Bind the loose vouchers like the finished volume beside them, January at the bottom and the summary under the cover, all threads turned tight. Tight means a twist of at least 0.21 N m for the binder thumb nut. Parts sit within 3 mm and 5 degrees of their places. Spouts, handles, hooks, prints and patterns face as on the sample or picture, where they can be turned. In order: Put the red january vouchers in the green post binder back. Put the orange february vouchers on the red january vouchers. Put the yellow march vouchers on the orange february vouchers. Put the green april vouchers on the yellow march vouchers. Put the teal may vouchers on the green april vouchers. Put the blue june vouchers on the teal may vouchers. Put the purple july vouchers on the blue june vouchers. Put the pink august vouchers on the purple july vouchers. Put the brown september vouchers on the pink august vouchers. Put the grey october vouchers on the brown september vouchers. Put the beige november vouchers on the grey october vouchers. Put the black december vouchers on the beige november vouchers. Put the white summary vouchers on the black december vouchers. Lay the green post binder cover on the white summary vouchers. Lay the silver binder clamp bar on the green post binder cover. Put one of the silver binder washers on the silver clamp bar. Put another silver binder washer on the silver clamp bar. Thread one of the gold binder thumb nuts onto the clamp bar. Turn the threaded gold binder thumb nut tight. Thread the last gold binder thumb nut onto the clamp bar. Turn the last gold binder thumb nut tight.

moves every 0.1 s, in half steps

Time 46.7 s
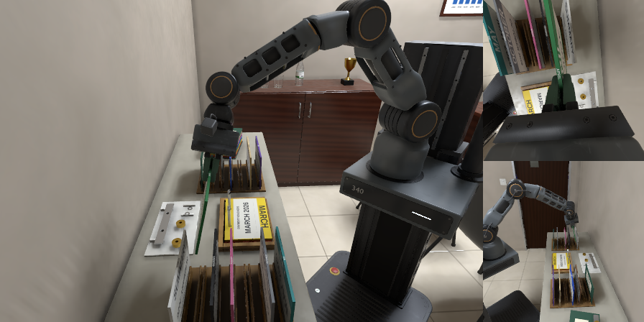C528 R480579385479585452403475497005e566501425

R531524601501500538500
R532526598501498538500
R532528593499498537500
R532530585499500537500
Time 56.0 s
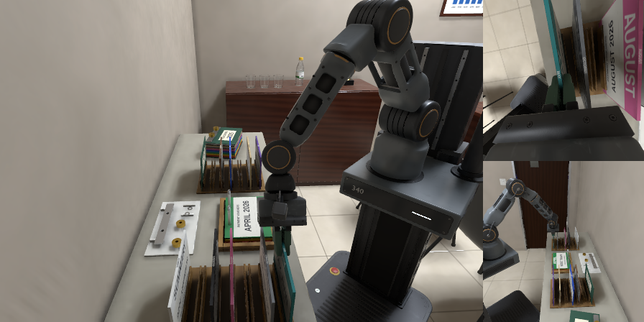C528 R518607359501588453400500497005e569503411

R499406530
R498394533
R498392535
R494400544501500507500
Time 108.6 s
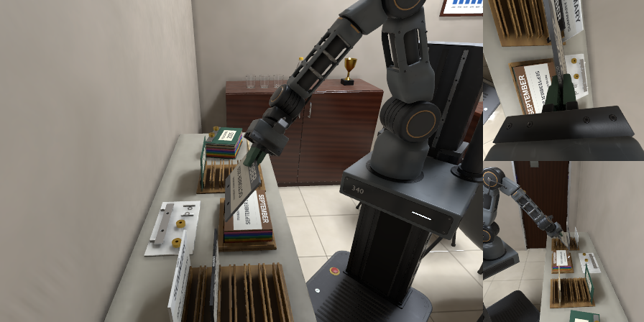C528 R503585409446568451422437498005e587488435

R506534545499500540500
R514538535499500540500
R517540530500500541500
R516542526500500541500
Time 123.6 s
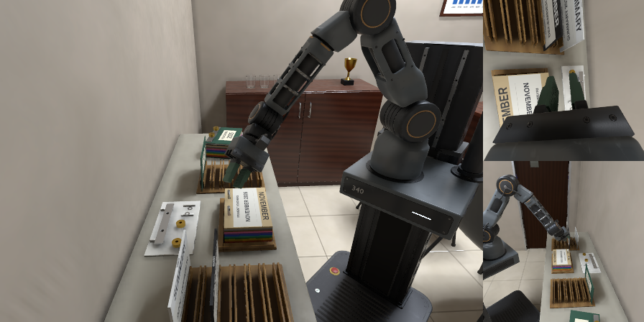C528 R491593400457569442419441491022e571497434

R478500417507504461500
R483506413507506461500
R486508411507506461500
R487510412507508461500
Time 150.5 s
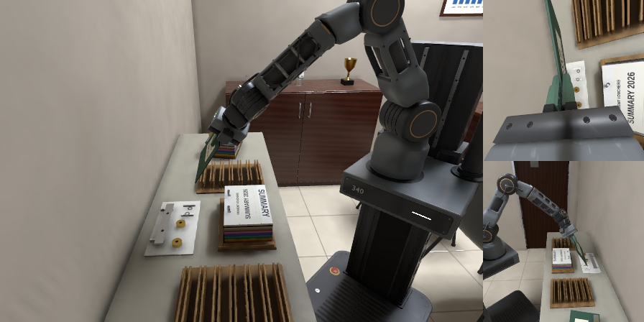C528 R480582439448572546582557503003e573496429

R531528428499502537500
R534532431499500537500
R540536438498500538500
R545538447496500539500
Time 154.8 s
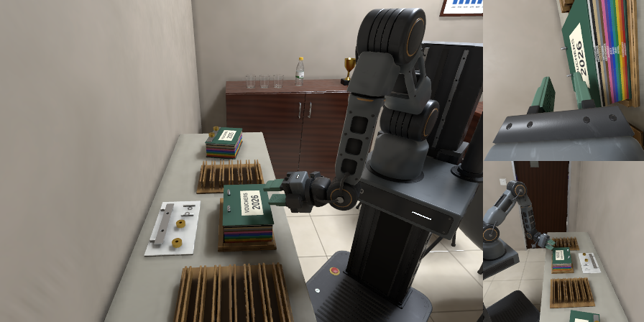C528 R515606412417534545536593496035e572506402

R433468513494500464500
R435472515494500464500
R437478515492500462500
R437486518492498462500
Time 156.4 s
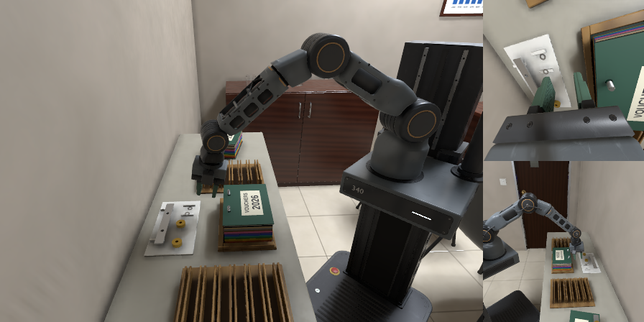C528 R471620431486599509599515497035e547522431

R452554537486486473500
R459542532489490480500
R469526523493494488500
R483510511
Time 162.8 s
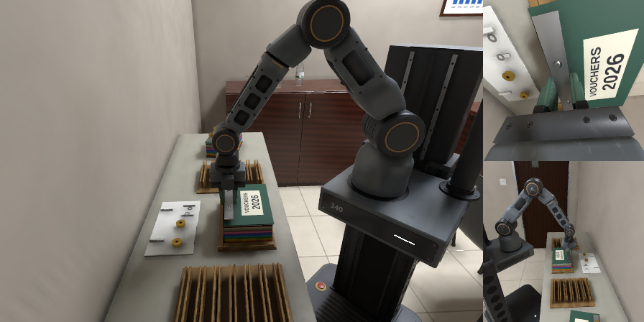C528 R489619419501600500600499503023e541502417

hold
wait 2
R500500500500500500510
R500500500500500500508
hold
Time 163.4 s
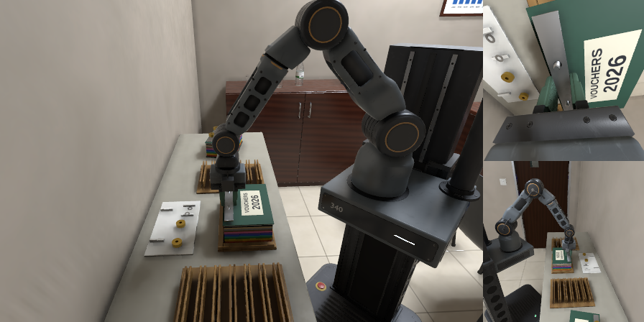C528 R489620419501600500600499503023e541503417

hold
hold
hold
R500496500500500500493
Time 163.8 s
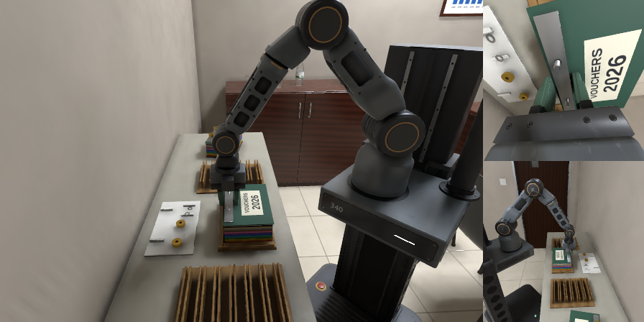C528 R489620419501600500600499503027e541503417

R500484500500506500500
R498468501500516500500
R491456502500526500500
R483456504500534500500
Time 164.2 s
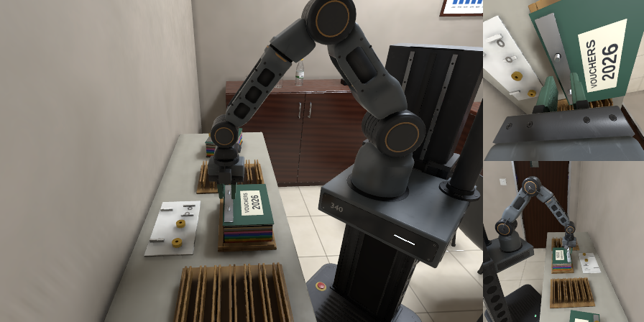C528 R488613419501600500599500489024e544500417

R469470507500538500500
R459486510500540500500
R452496511500540500500
R451500512500540500500
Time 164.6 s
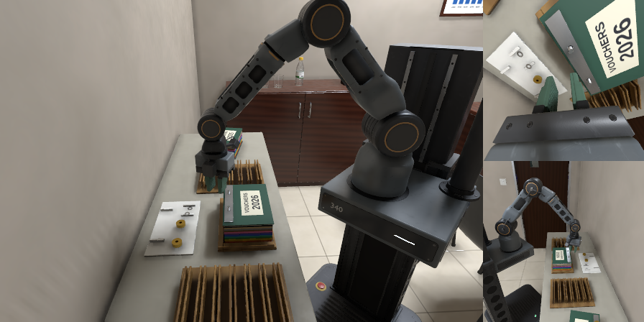C528 R479610421501600500592499461024e542502417

R451500512500540500500
R451500512498540501500
R452502511498540501500
R455502511500540500500
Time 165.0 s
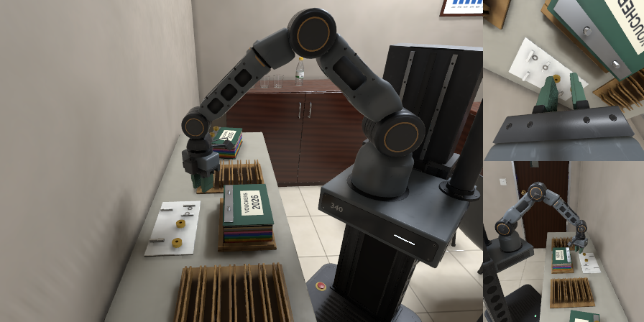C528 R469610424501600499577499436024e536507419

R456508510500540500500
R459514510501540502500
R465524508501540502500
R469530507500538500500
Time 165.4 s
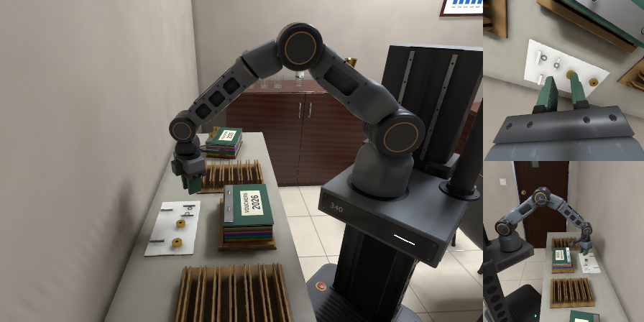C528 R461614426501600500555500417024e531514420

R477538506500538500500
R479546507500540500500
R483550504500540500500
R483550504500540500500
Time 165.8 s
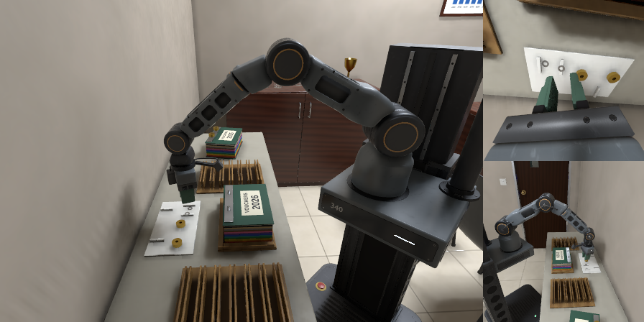C528 R457623427501600500529499404024e525522420

R483548504501538502500
R484544503501536502500
R488536502498528501500
R491524502498518501500
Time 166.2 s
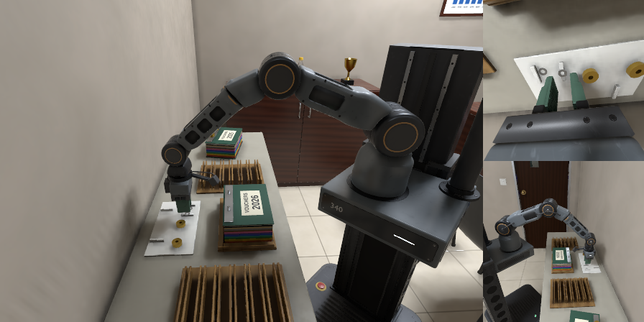C528 R454632428501600499506499400024e521530421

R497512503500510500500
hold
hold
hold
R499512498
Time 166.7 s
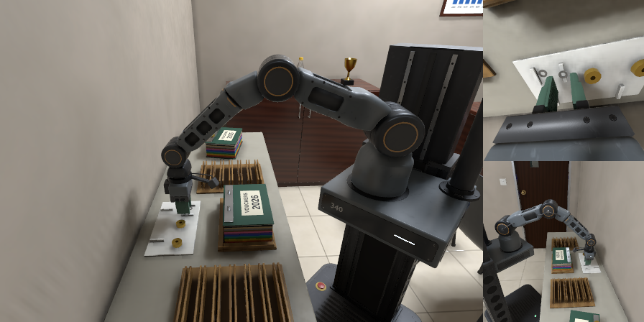C528 R454633428501600500503500400024e520531421

R499524498
R500528500
R500522500
hold
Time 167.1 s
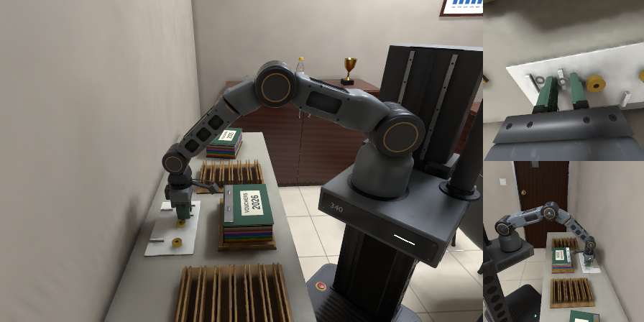C528 R454638428501600500503500400024e519534421

R500504500
hold
R500500500501500502476
hold
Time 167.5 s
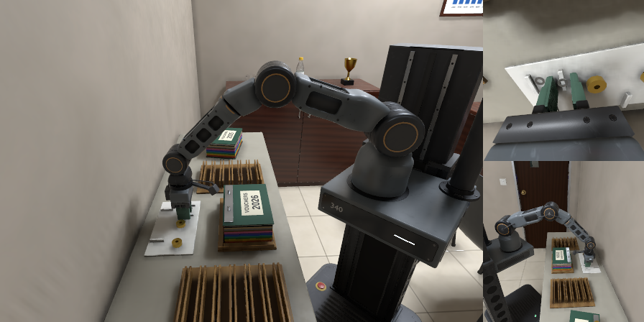C528 R453638428500600500503500400024e519535421

R500500500500500500500
hold
hold
hold
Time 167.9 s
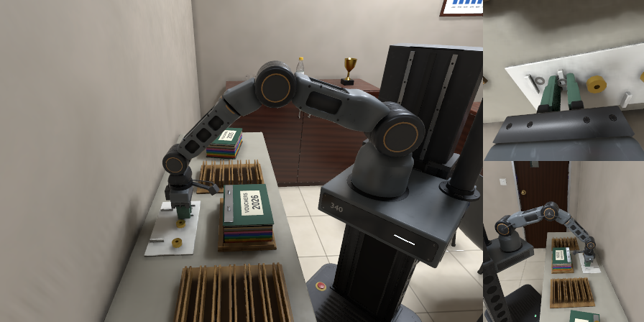C528 R453638428500600500503500400015e519535421

R502490499
R504472499
R510446500
R520424502
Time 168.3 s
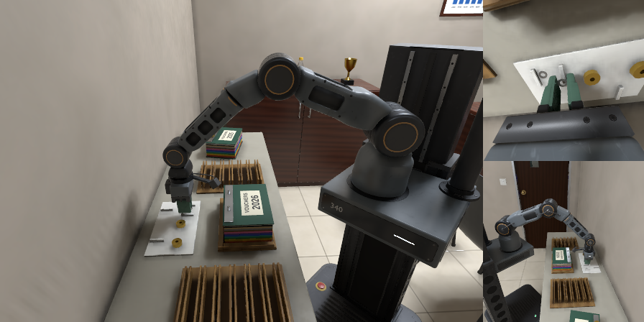C528 R455631428500600500503500400015e521530421

R534412503
R548412502
R567426502
R585450502
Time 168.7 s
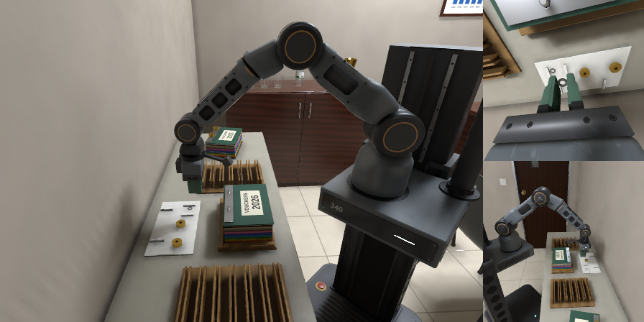C528 R466614428500600500503500400015e531513421

R596476504
R598494502
R582508502
R557518503
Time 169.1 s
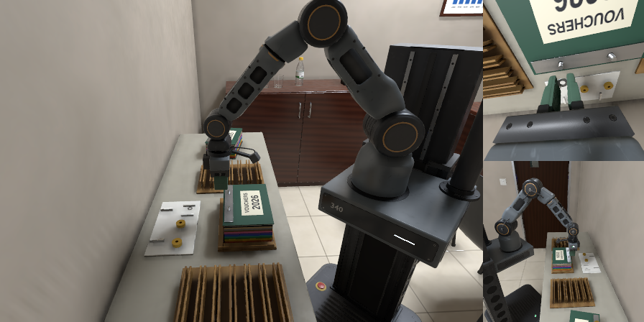C528 R485613429500600500503500400015e542502421

R528518503
R510510500
hold
hold
hold
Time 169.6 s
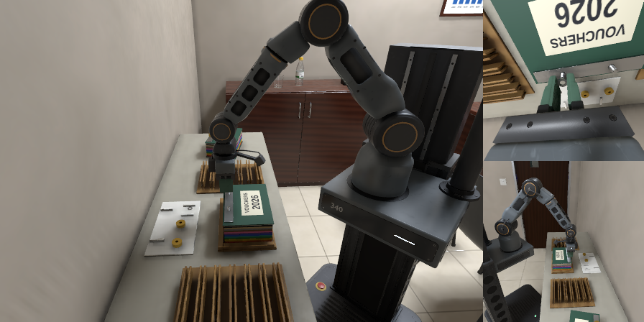C528 R487615429500600500503500400015e543501421

hold
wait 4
R498506501
R498512501
R500512503
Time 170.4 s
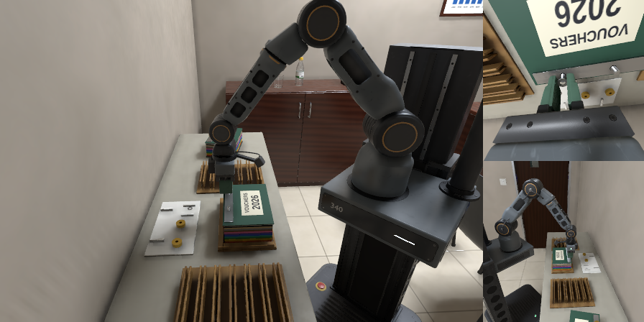C528 R487616429500600500503500400015e542502421

R500508503
R498504501
R499502498
hold
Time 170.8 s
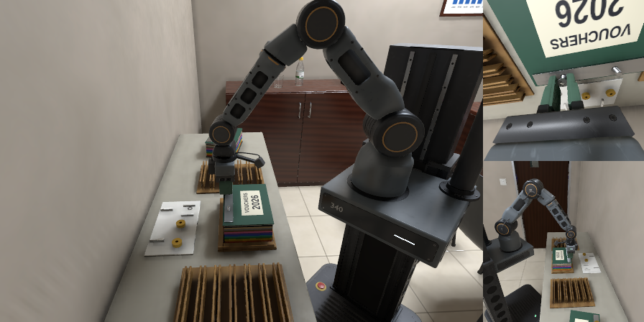C528 R487617429500600500503500400015e541503421

R500504497
hold
R501502502
hold
R498500501
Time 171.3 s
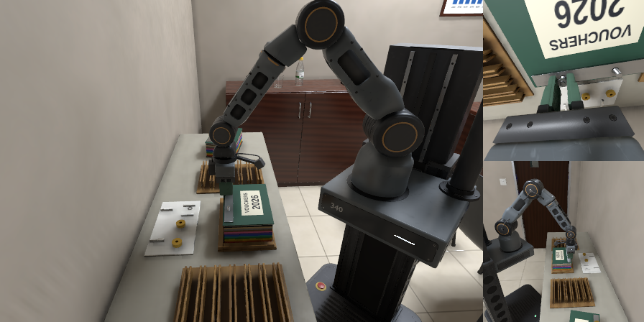C528 R487618429500600500503500400015e541503421

hold
hold
R500510500
R500518500500500500510
R500516500500500500509
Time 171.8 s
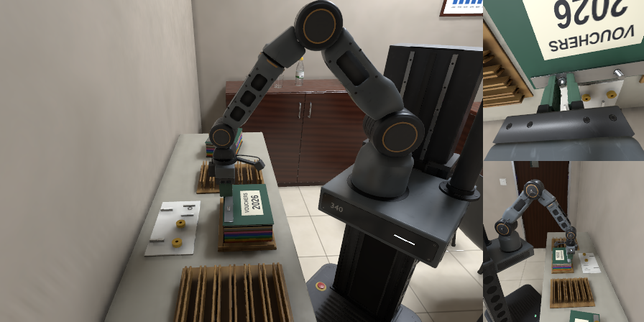C528 R487619429500600500503500400015e540504422

hold
hold
hold
hold
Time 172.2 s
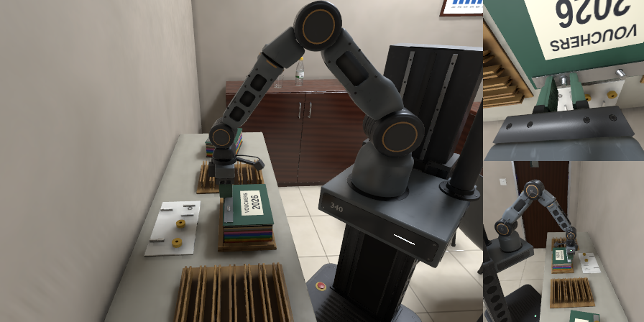C528 R487619429500600500503500400024e540504422

R500506497
R500500497
R500494497500494500500
R502492499500468500500
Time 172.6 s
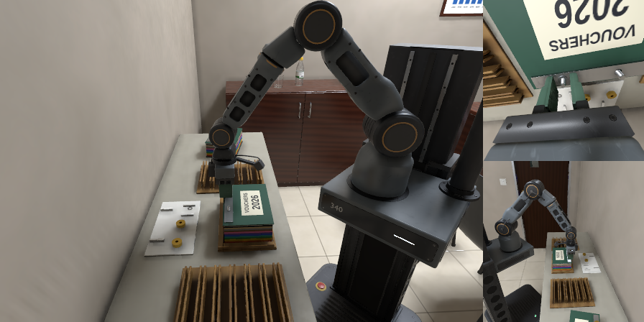C528 R487619429501600500505500400024e540503421

R500494500500440500500
R500500500500424500500
R500498500500424500500
R498482501500444500500
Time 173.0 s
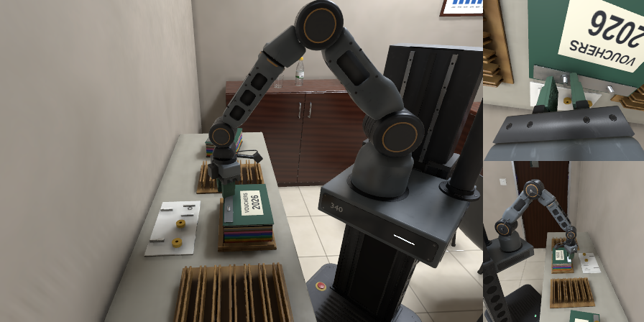C528 R487618429501600500551500414024e541503421

R493464501500466500500
R477458503500470500500
R463466505500466500500
R448480509500462500500
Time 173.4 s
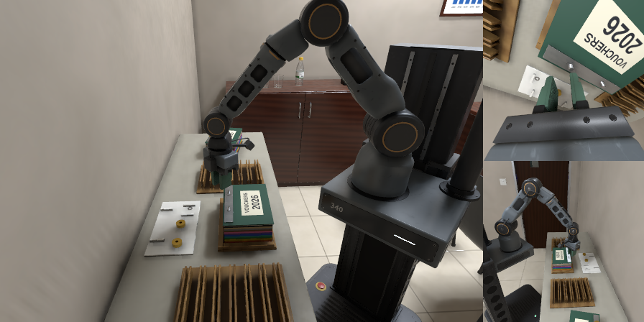C528 R482611430500600500571500430024e543501421

R438494510500462500500
R435504512500460500500
R436510511500460500500
R444520510500460500500
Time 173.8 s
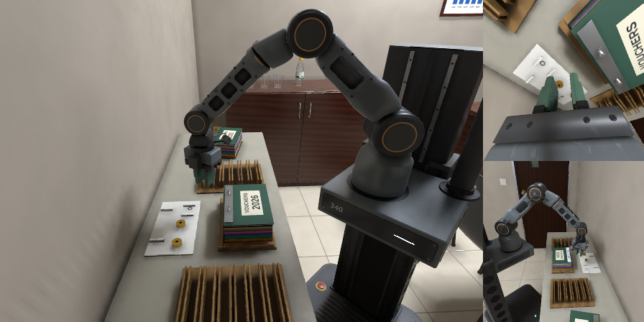C528 R469611432501600500588499453024e535508422

R450534508500460500500
R458550506498460501500
R465562505498462501500
R471570506501462502500
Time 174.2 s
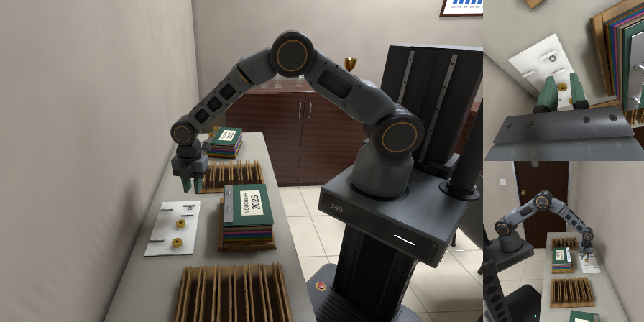C528 R460620433501600499598499481024e527519424

R475572505501464502500
R483560501501472502500
R490540500500480500500
R496518501
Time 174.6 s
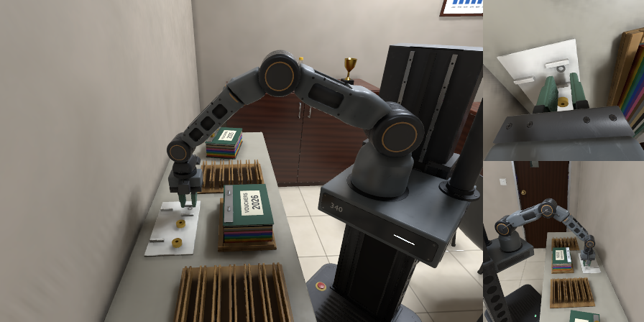C528 R456633434501600500600499502024e521530424

R498506501
R498500501500500503500
hold
R500500500500500500500
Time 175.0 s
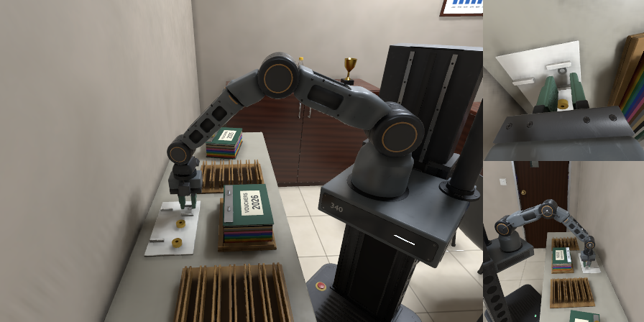C528 R456634434500600500600500504024e521530424

hold
hold
R500512500
R500526500
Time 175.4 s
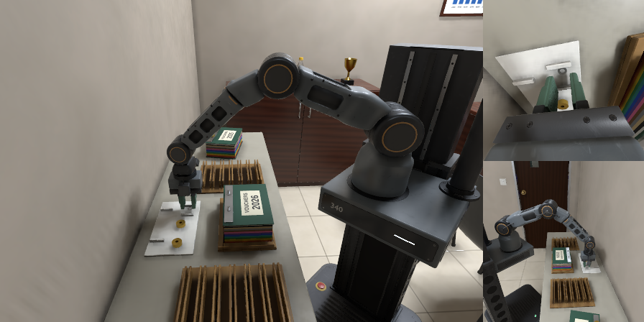C528 R456634434501600500600499504024e521531424

R500530500
R500522500
R500510500
hold
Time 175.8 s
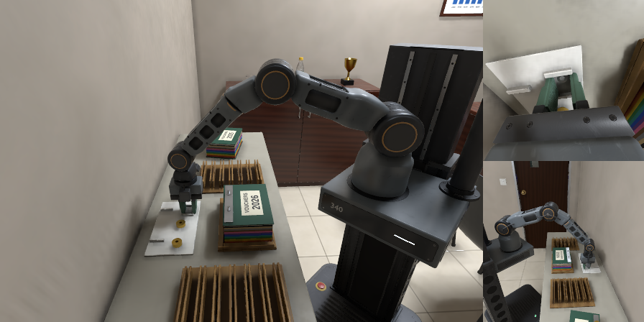C528 R456639434501600500600499504024e520534425

R500502500500500500476
hold
hold
hold
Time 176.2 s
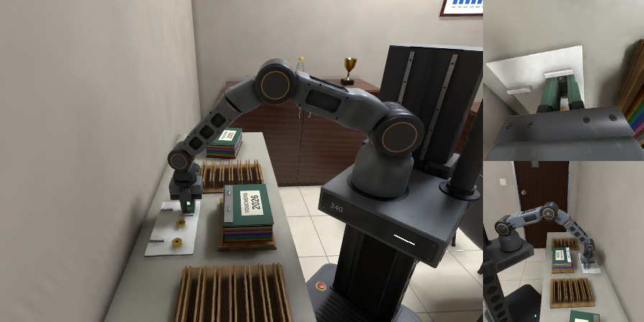C528 R456639434501600500600499504015e520534425

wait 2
R502498499
R503484497500504500500
R503468497500510500500
R508456494500520500500
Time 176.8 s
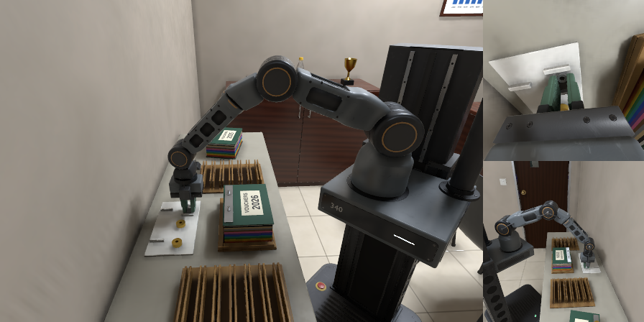C528 R456636434500600500600500500015e521531424

R511450491500528500500
R514448489500534500500
R514448489500538500500
R514448489500538500500
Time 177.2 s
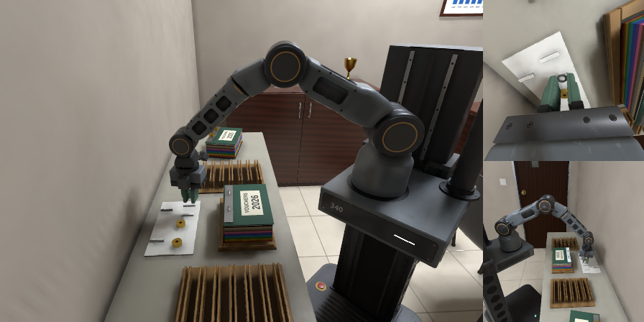C528 R459625432500600500597500477015e525522423

R514448489499536498500
R515450487499536498500
R517454486500538500500
R519464482500538500500
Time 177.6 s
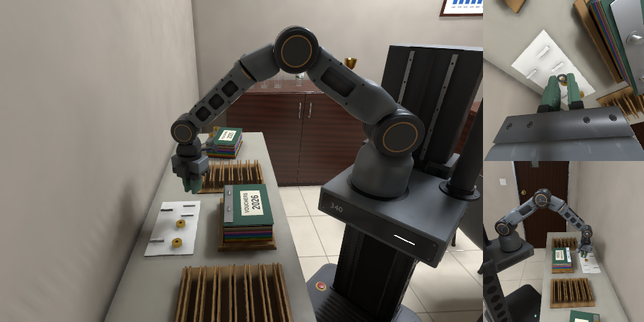C528 R462615429500600500587500451015e530514421

R523472481500538500500
R526484478500538500500
R529490476500536500500
R531496475499536498500
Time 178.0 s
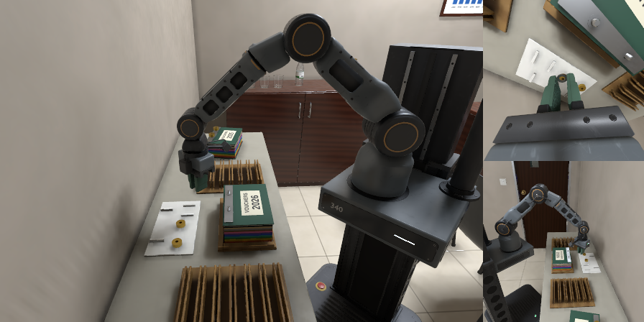C528 R467611424500600500571500429015e535509419

R531498475499538498500
R531500475500538500500
R531500472500536500500
R532500473500536500500
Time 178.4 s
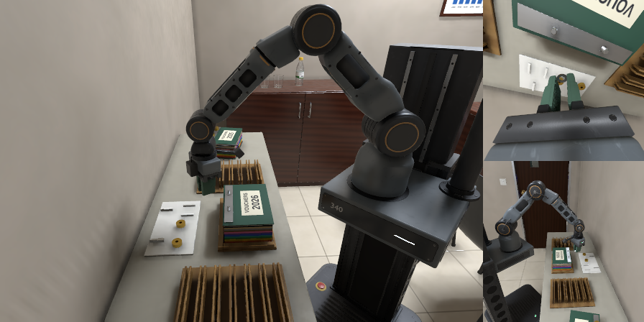C528 R474610419500600500549500413015e538505417

R532502473499538498500
R531500475499538498500
R531500475500536500500
R531502475500536500500
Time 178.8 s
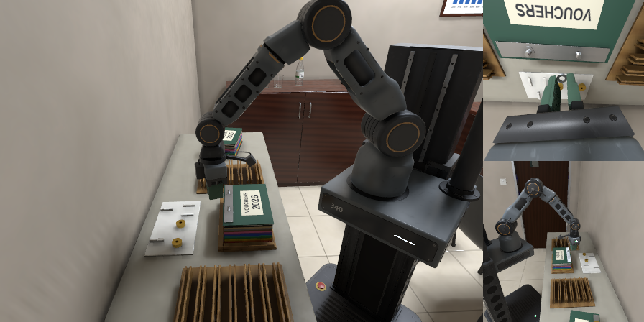C528 R481610413500600500524499403015e542502414

R529506476500534500500
R525512480500526500500
R516518484500516500500
R509514492500508500500
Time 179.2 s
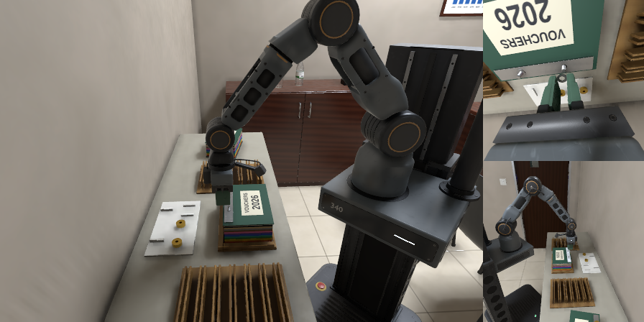C528 R486613409500600500505500400015e543501412

hold
hold
hold
hold
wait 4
